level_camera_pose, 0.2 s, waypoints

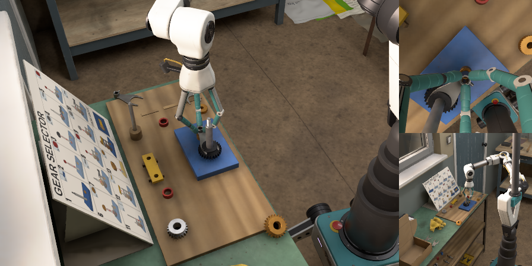R -29 840 804, 1 100 -2, 81 0 59, 11, tips 0 -12 198, 10 6 199, -10 6 199. Base. Camera 911, -3 73 68, 100 4 0
R493710451501600498581500559011t500500500i500500500m500500500 B500500500

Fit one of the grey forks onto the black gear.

R493710451501600498581500559000t500503499i496497499m504498499
